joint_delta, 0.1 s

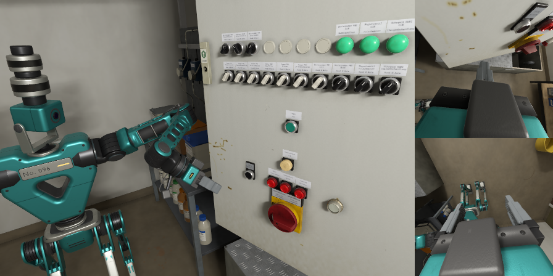R joints 164 27 -135 73 -33 110 -150, 381 -225 1274, 0 0 -100, 0 -100 0, 94. L joints 137 65 -131 112 -118 103 -56, 444 468 1043, 24 70 -67, 97 -12 21, 0. Torso joints 135. Camera 1048 181 1489, -84 38 -38, 44 89 -9

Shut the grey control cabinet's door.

R500500500500500500500500 L496519487506452530573500
